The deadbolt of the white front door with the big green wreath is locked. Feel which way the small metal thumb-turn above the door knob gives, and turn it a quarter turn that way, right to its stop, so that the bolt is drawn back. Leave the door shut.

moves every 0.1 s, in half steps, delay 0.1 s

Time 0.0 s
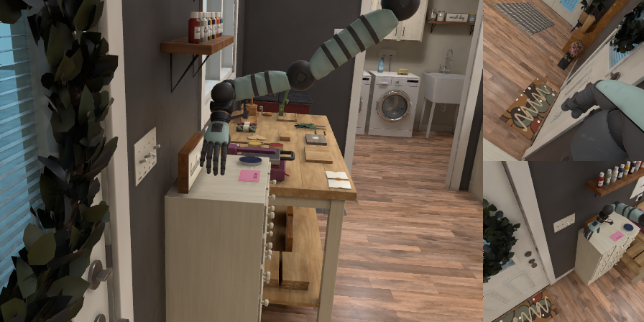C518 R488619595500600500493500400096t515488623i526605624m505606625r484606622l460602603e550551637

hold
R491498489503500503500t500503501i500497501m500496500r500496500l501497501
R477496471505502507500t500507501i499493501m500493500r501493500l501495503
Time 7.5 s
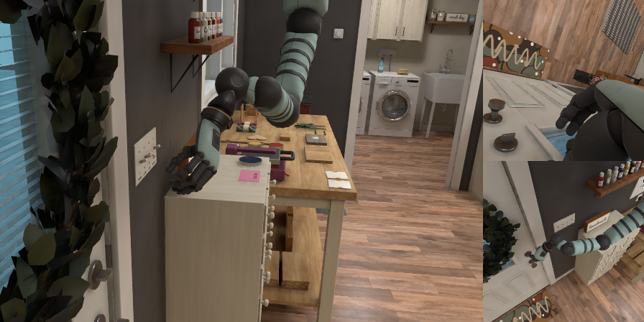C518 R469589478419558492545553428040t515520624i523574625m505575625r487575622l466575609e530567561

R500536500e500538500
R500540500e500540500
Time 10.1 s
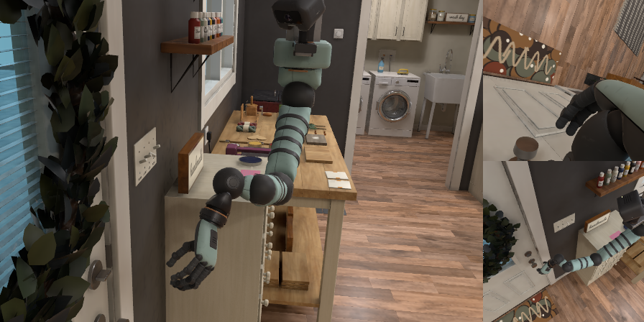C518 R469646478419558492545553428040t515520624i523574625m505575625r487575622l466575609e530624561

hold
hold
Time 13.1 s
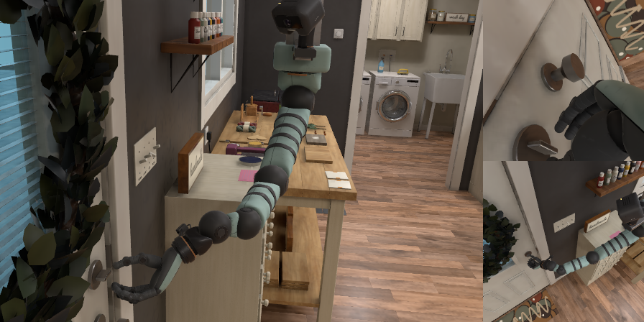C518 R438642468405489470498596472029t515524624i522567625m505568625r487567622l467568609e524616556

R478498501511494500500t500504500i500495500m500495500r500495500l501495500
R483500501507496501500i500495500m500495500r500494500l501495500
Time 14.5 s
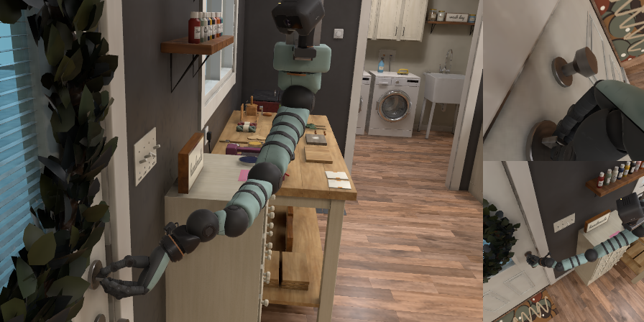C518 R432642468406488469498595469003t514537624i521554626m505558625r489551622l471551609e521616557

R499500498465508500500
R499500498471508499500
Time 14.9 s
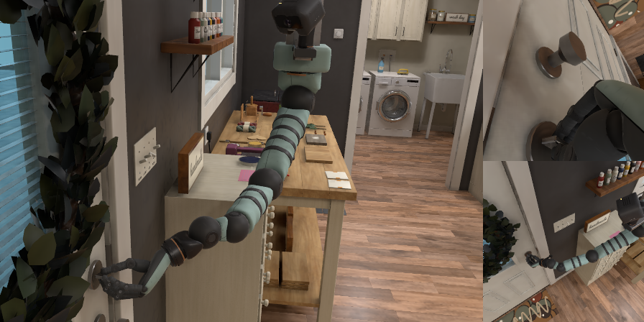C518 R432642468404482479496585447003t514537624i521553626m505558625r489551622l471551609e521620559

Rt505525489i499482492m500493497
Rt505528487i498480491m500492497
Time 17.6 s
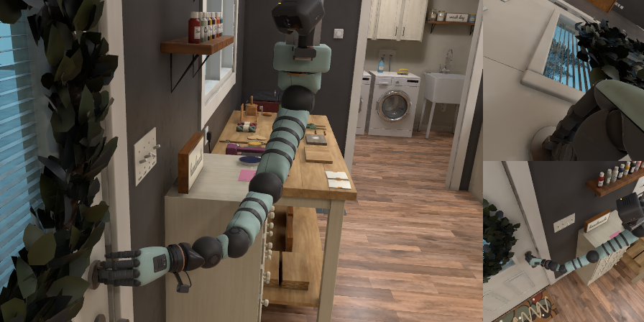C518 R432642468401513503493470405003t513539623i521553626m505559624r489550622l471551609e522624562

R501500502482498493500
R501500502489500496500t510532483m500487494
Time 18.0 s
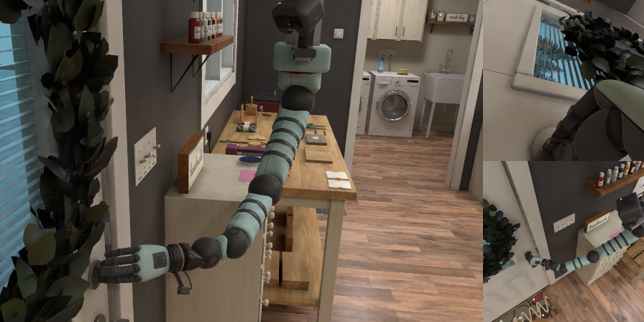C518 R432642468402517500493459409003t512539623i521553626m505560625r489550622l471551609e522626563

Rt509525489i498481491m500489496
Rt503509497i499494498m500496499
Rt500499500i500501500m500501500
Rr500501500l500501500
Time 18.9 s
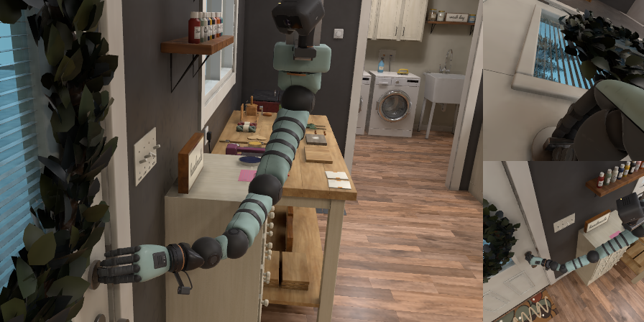C518 R432642468402518500493459409008t512536623i521556626m505563625r489551621l471553609e522626563

Rt502496501i501506499m500504500r499510500l498508500
R502500499m500499500r499507500l499506500
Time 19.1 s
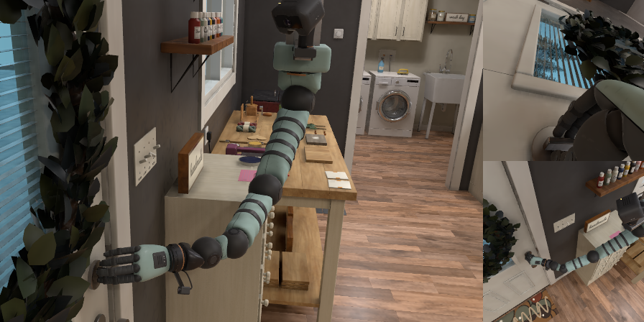C518 R432642468402518500493459409019t513531624i522563626m505568625r488557621l469559609e522626563

R517500499t501500500i500499500
R534500498t501500500m500497500
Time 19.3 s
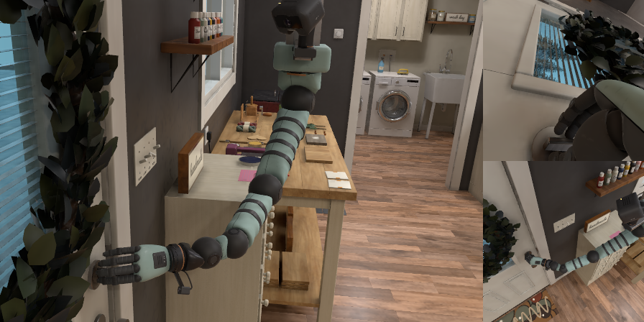C518 R432642468402518500493459409022t514530624i522565625m505569625r488563621l469563609e522626563

R555500500m500497500l500501500
R568500501m500497500
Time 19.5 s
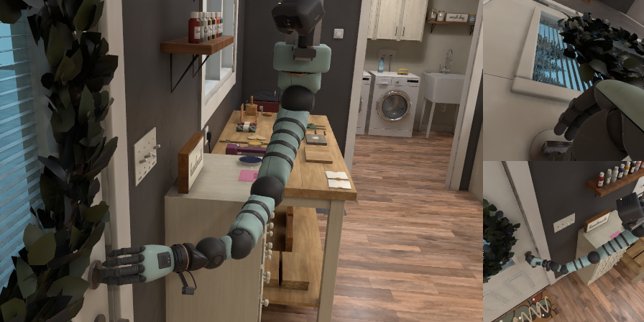C518 R436642468402518500493459409020t514530624i522564625m505567625r488564621l468565609e524628564

R576502504
R573500508
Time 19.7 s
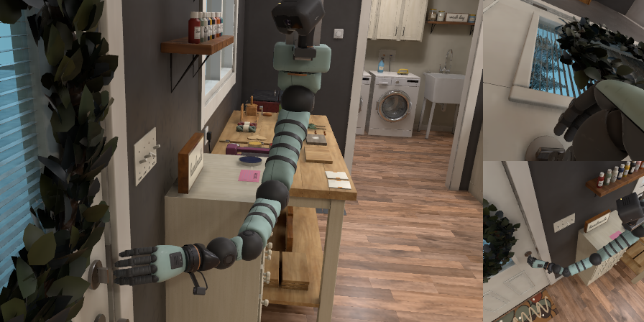C518 R443642468402518500493459409020t515530624i522564625m505565625r488564621l468565609e529632566

R559500510
R540500507
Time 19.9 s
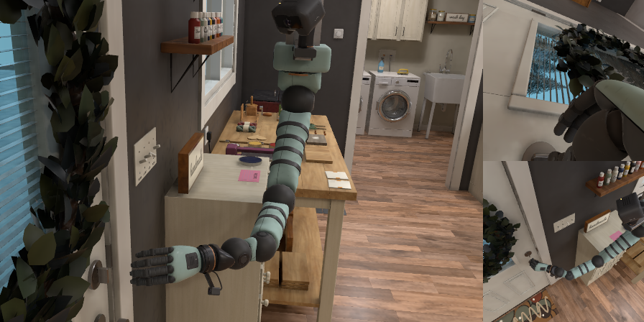C518 R452642469402518500493459409019t515530624i522564625m505564625r488564621l468565609e534636568

R519500503
R505500502
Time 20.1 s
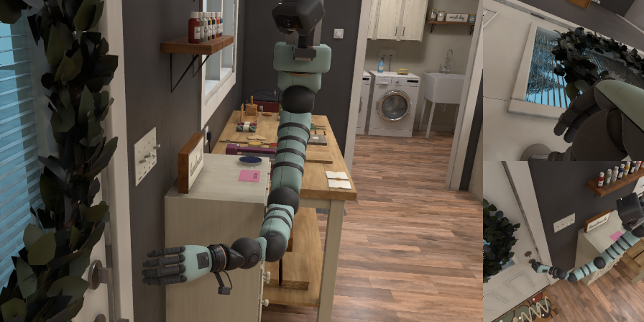C518 R456642470402518500493459409019t515530624i522564625m505564625r488564621l468565609e536638569

hold
hold
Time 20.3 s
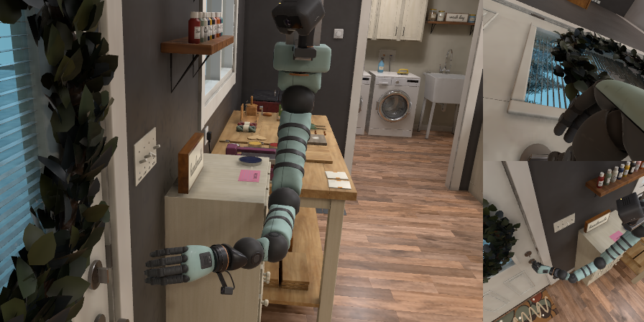C518 R457642470402518500493459409019t515530624i522564625m505564625r488564621l468565609e537638569

hold
hold
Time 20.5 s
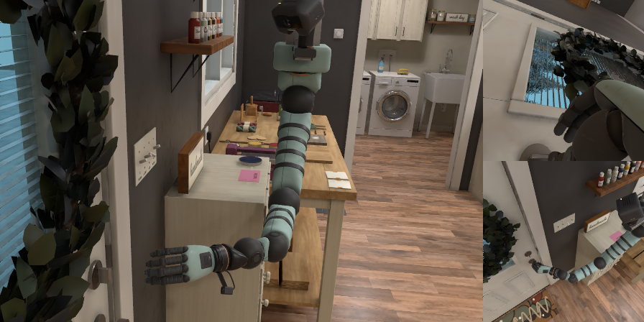C518 R457642470402518500493459409019t515530624i522564625m505564625r488564621l468565609e537638569

hold
hold
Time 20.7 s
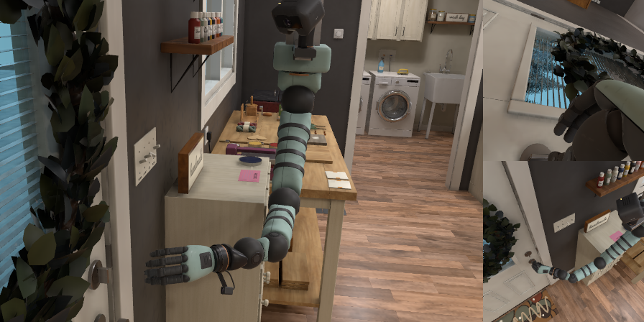C518 R457642470402518500493459409019t515530624i522564625m505564625r488564621l468565609e537638569

hold
hold
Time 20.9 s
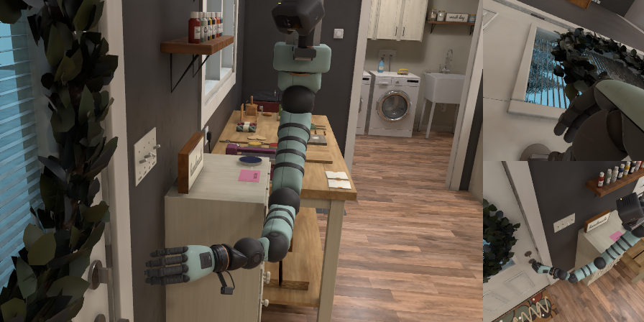C518 R457642470402518500493459409019t515530624i522564625m505564625r488564621l468565609e537638569

hold
hold
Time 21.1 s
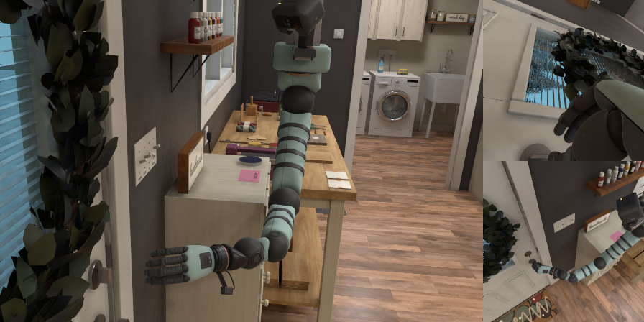C518 R457642470402518500493459409019t515530624i522564625m505564625r488564621l468565609e537638569

done
